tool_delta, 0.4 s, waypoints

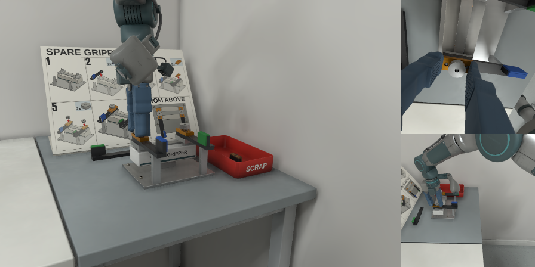R -120 180 670, 5 99 -10, 44 -11 -89, 40. Base. Camera 280, 1 26 96, 100 -3 0

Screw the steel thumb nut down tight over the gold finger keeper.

R511493499500511409500 B500500500
